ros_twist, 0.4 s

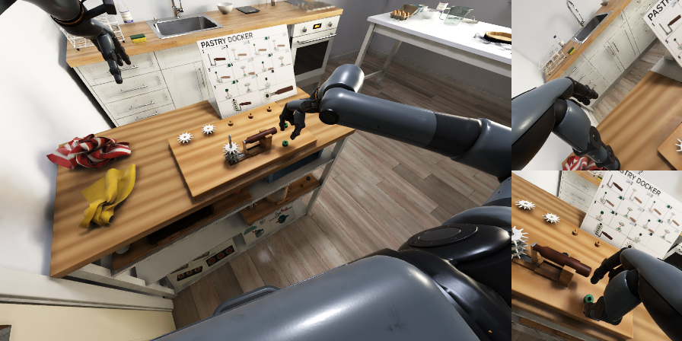R 548 -277 115, -4 18 -98, 99 13 -1, 19, tips 17 21 123, 26 71 125, 6 44 75, -13 40 67. L 770 173 280, 0 0 -100, -100 0 0, 96, tips 17 13 122, 29 -106 123, 6 -107 125, -18 -107 121. Camera 121 -23 523, 58 -19 -79, -31 -95 0

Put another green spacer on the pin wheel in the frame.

right_twist: {linear: {x: -0.001, y: -0.007, z: -0.054}, angular: {x: 0.01, y: 0.00, z: -0.02}}
right_gripper: {position: 0.020}
right_thumb: {thumb_x: 0.000, thumb_y: 0.000, thumb_z: 0.000}
right_index: {index_x: 0.000, index_y: 0.000, index_z: 0.000}
right_middle: {middle_x: 0.000, middle_y: 0.000, middle_z: 0.000}
right_ring: {ring_x: 0.000, ring_y: 0.000, ring_z: 0.000}
left_twist: {linear: {x: 0.000, y: 0.000, z: 0.000}, angular: {x: 0.00, y: 0.00, z: 0.00}}
left_gripper: {position: 0.096}
left_thumb: {thumb_x: 0.000, thumb_y: 0.000, thumb_z: 0.000}
left_index: {index_x: 0.000, index_y: 0.000, index_z: 0.000}
left_middle: {middle_x: 0.000, middle_y: 0.000, middle_z: 0.000}
left_ring: {ring_x: 0.000, ring_y: 0.000, ring_z: 0.000}
